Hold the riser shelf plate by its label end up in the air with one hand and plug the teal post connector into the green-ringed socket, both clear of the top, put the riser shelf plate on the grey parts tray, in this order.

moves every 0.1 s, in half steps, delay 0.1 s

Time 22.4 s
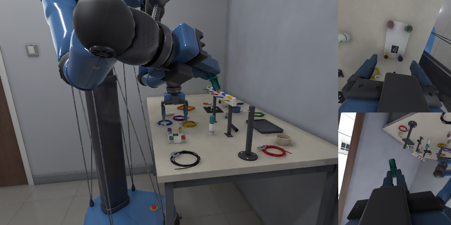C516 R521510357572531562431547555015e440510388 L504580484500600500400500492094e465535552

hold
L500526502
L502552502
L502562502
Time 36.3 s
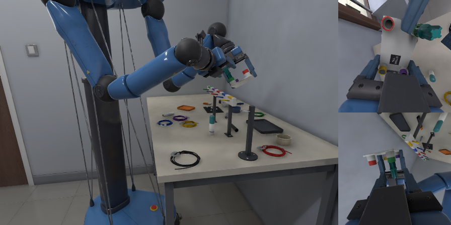C516 R552517440565528570429555544050e446530429 L573531450541583462420553530079e503537508

hold
R497500497496498493540
R496502491488494482540
R495504487482492475540
R495504485482492473540
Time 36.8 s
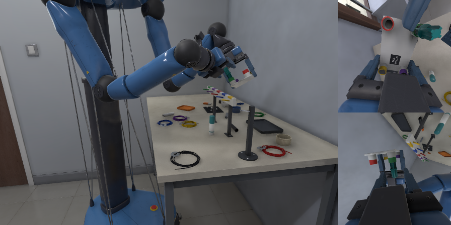C516 R551518439566526571433564539050e445530429 L573531450541583462420553530079e503537508

R493502485482492471539
R493502487481492469500
R496504489482490471500
R498506490482490471500
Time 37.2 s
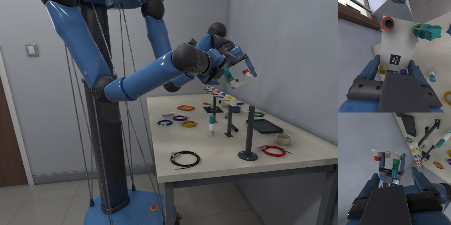C516 R550519436567522572448582524094e443531428 L573531450541583462420553530079e503537508

R501504494482492471500
R502504498480492472500
R504504499480490472500
R504506499482490471500
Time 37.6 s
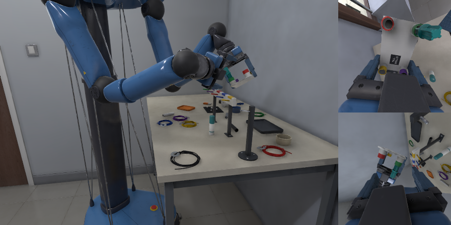C516 R550520435566518573466594507094e444530427 L573531450541583462420553530079e503537508

R504506499482492471500
R504506499481492469500
R504504499481492469500
R502504500480492472500
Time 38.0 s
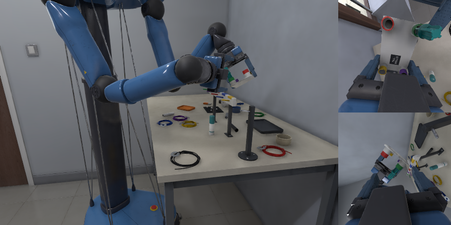C516 R551521434564513576489599492094e445530427 L573531450541583462420553530079e503537508

R502506502480490472500
R505506503482490471500
R508504507482492471500
R509502512482492471500
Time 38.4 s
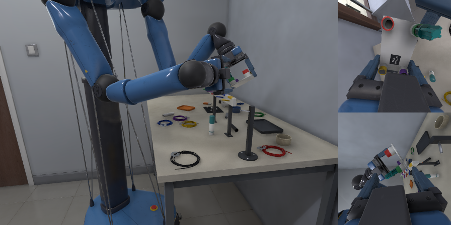C516 R552523435562511578512596477094e447529426 L573531450541583462420553530079e503537508

R512502518482492471500
R512502520480490472500
R510502516482492475500
R506500511488496482500
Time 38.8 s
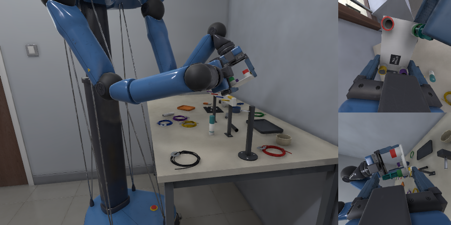C516 R555523438558509581535587465094e450527426 L573531450541583462420553530079e503537508

R504502507494498491483
hold
R502500500500500500473
R502502498
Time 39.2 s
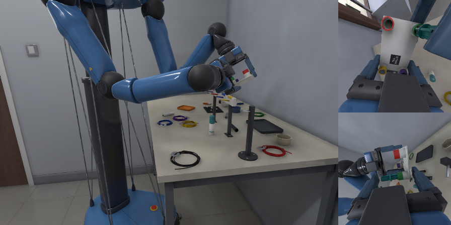C516 R556523440558509581541583462094e450527426 L573531450541583462420553530079e503537508

R500502500500500500480
R500500500
R500500500500498500489
R500502500
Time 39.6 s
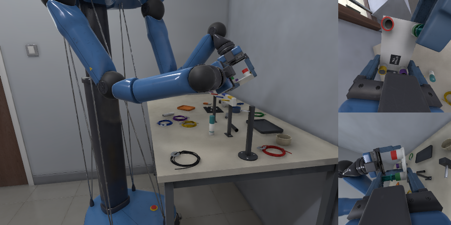C516 R556524439558509581541583462065e451526426 L573531450540583461421553530079e503537508

R500502498500500500484
R500504498
R502504498500500500479
hold
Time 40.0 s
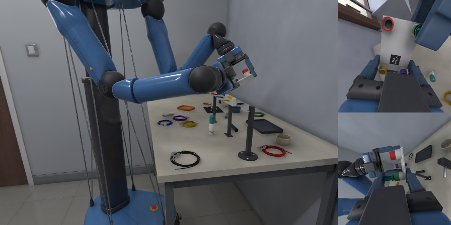C516 R557525439558509581540583462057e451526426 L572531450541583462421553530079e503537507

R500500500
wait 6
R500500500500500500521
hold
hold
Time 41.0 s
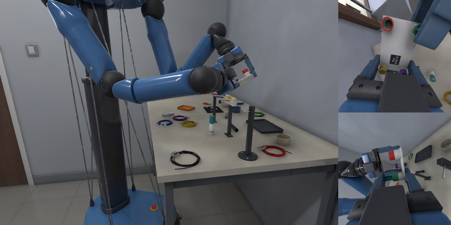C516 R557525439558509581541583462057e451526426 L573531450541583462421553530079e503537508

hold
hold
hold
R489498486500500498516
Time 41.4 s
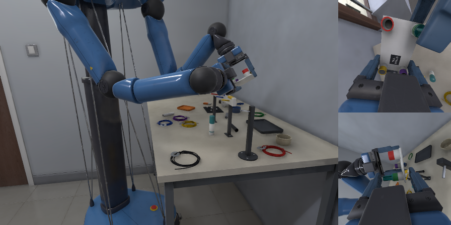C516 R557525439558509581541583462078e451526426 L573531450541583462420553530079e503537508

R468494456 L500500502
R454492440 L511508506500498502500
R458494450 L531520512505494505500
R471498469 L552532524508490509500
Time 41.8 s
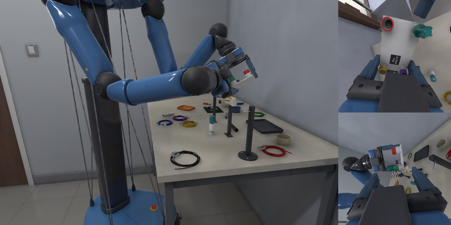C516 R549524428558509581541583461094e447527422 L576533451540584464419551529079e504537507

R483498489 L572544538511484512500
R490498502 L580550548511482514500
R491498506 L579550554512482516500
R489500504 L575550562512482516500
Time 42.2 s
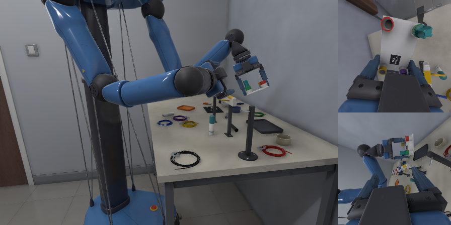C516 R546524427558509581541583461094e445528422 L593544461534591476411539522079e514534507

R488500503 L567548565511482514500
R490498502500500500500 L562548570512482516500
R494498501 L559546575510482516500
R496500501 L555546582510482516500
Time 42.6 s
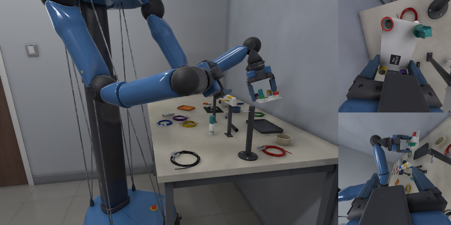C516 R544524428558509581541583461094e443529423 L607555476524596488404525512079e524529509

L547546586510482518500
L540544590508482519500
L532540593506482517500
L526540591506484517500
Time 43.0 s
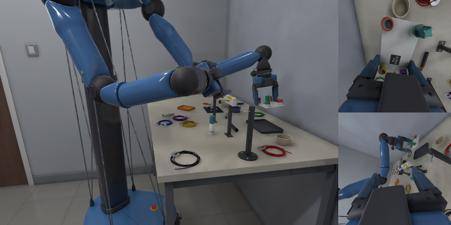C516 R544524428558509581541583461094e443530423 L616564494512599495401512501079e532525512

L519542586506484517500
L511546569505488513500
L505554540502494508500
L501562516
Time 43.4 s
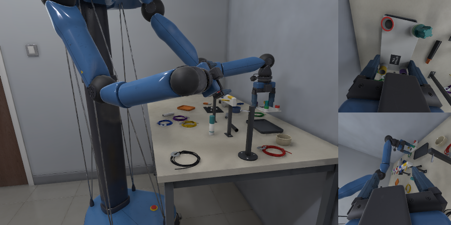C516 R544524428558509581541583461094e443530423 L620577511500600499400500491079e540520519

L499566504500498500500
L498558500
L500542498
L500524500
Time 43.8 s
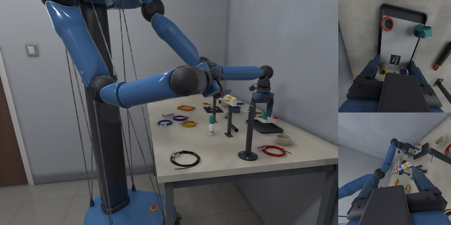C516 R544524428558509581541583461094e443530423 L620589512500600499400500490079e541519519

L500508500
hold
hold
hold
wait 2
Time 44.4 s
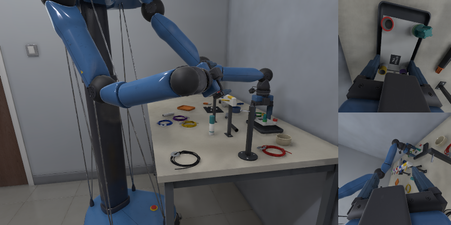C516 R544524428558509581541583461094e443530423 L620591511500600499400500490079e541519519

L500498498
hold
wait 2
L497508497504500499500
L496516491506500501500
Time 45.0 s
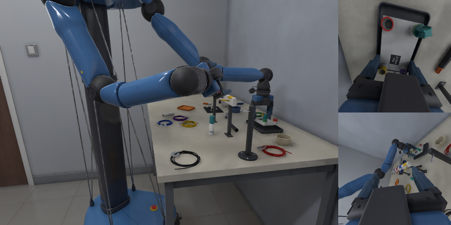C516 R544524428558509581541583461094e443530423 L620591511500600499400500490079e541519519

L498520492
L499522496502500500500
L498522498
L500514500
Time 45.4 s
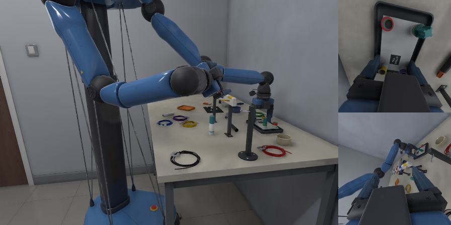C516 R544524428558509581541583461094e443530423 L619596510500600503400500490079e542518517

L500506500
L500502500500500500510
L500502500500500500506
hold
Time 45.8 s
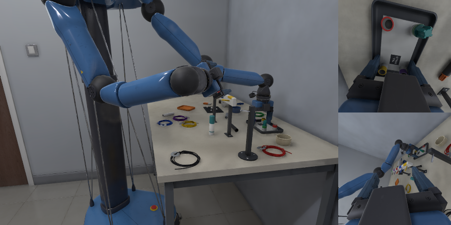C516 R543524428558509581541583461094e443530423 L619597510500600503400500490079e543517517

hold
hold
hold
hold
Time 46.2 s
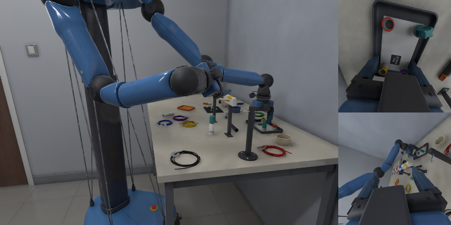C516 R543524428558509581541583461094e443530423 L619597510500600503400500490085e543517517

hold
L500480500
L500456500500500500509
L500436500
L498426500
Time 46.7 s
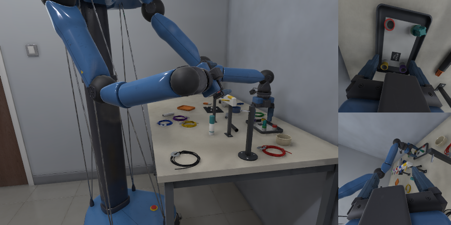C516 R544524428558509581541583461094e443530423 L620591510500600503400500490085e542518517

L498420500
L500420500
L500438500
L500460500
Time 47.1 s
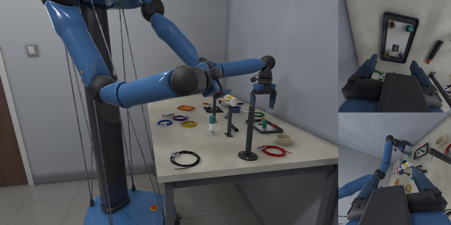C516 R544524428558509581541583461094e443530423 L619573510500600503400500490094e540520517

L500482500
L500494500
hold
hold
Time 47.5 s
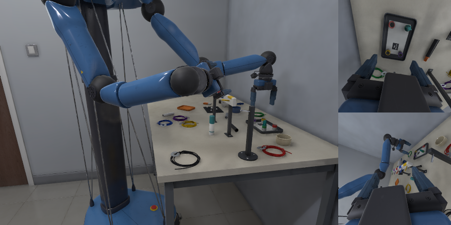C516 R544524428558509581541583461094e443530423 L619570510500600503400500490094e540519517

hold
hold
hold
hold
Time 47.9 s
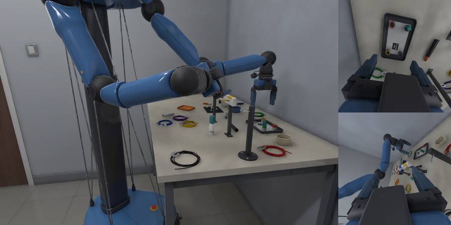C516 R544524428558509581541583461094e443530423 L619570510500600503400500490094e540519517

hold
hold
hold
hold
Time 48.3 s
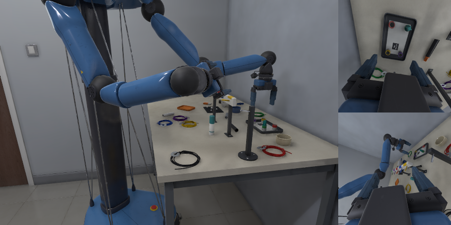C516 R544524428558509581541583461094e443530423 L619570510500600503400500490094e540519517

done
